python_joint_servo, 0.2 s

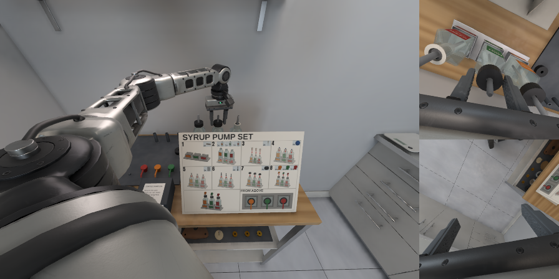R joints -18 132 40 102 -48 95 -145, 371 -284 432, 0 0 -100, 0 100 0, 110. L joints 85 55 -83 66 86 -91 66, 524 420 191, 0 0 -100, -82 58 0, 50. Torso joints 478. Base. Head 44 40. Camera 101 60 542, 55 54 -64, 70 -71 0
right.servo_j([-0.314, 2.295, 0.698, 1.785, -0.843, 1.653, -2.526])
right.gripper.move(0.110)
left.servo_j([1.476, 0.956, -1.454, 1.150, 1.502, -1.585, 1.148])
left.gripper.move(0.050)
torso.move(0.478)
base.move(0.000, 0.000, 0.000)
head.move(0.776, 0.690)

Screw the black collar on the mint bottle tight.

right.servo_j([-0.315, 2.294, 0.696, 1.788, -0.845, 1.650, -2.524])
left.servo_j([1.482, 0.955, -1.468, 1.147, 1.510, -1.578, 1.609])
torso.move(0.480)
head.move(0.773, 0.690)
